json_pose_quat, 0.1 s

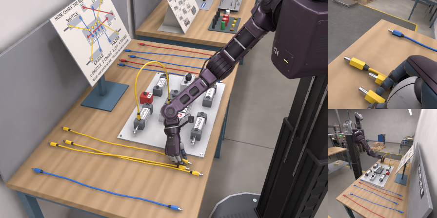R 406 -36 872, -39 16 -91, 49 87 -6, 7, tips 13 24 105, 14 50 105, 6 36 62, -8 34 55, -18 33 50. Base. Camera 657 779 1839, -16 -75 -64, -98 21 -1
{"arm": {"position": [0.406, -0.036, 0.872], "rotation": [0.216, -0.255, -0.942, -0.029], "gripper": 0.007, "thumb": [0.013, 0.024, 0.105], "index": [0.014, 0.050, 0.105], "middle": [0.006, 0.036, 0.062], "ring": [-0.008, 0.034, 0.055], "little": [-0.018, 0.033, 0.050]}, "base": [0.000, 0.000, 0.000]}

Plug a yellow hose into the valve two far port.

{"arm": {"position": [0.403, -0.041, 0.864], "rotation": [0.217, -0.256, -0.942, -0.021], "gripper": 0.000, "thumb": [0.015, 0.048, 0.096], "index": [0.017, 0.033, 0.097], "middle": [0.006, 0.036, 0.060], "ring": [-0.008, 0.034, 0.053], "little": [-0.018, 0.033, 0.048]}}
